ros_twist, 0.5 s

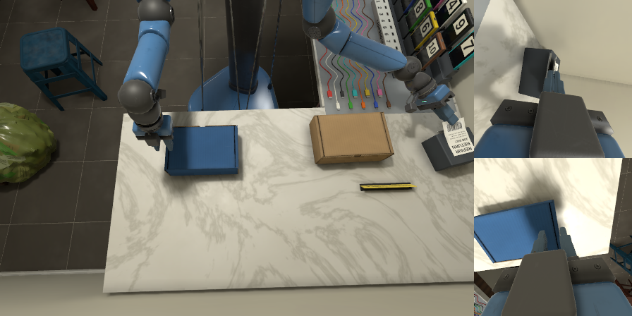R 581 -23 135, 13 5 -99, 35 -94 0, 28. L 186 804 95, 39 87 -30, 29 20 94, 0. Base. Camera 765 280 857, -29 -11 -95, -33 94 -1

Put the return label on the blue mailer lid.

right_twist: {linear: {x: 0.000, y: 0.000, z: 0.000}, angular: {x: 0.00, y: 0.00, z: 0.00}}
right_gripper: {position: 0.028}
left_twist: {linear: {x: 0.023, y: 0.016, z: 0.095}, angular: {x: 0.00, y: 0.00, z: 0.00}}
left_gripper: {position: 0.000}
cmd_vel: {linear: {x: 0.000, y: 0.000}, angular: {z: 0.000}}
